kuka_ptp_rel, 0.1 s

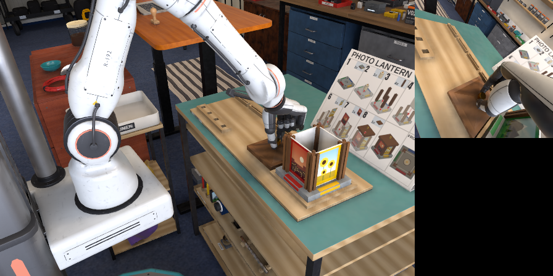R joints 13 18 123 69 25 -110, 601 -23 64, 1 0 -100, 92 39 1, 7, tips 22 45 176, 23 84 178, 9 63 96, -14 58 85, -30 57 77. Torso joints 529. Base. Camera -48 -730 688, 41 74 -54, 85 -53 -7

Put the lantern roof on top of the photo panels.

PTP_REL {A1 0.01, A2 -1.71, A3 -0.18, A4 -4.43, A5 0.77, A6 4.38}
GRIP(0.0)
SET_middle({middle_x 0.0, middle_y 0.1, middle_z -1.2})
SET_ring({ring_x 0.1, ring_y 0.4, ring_z -1.1})
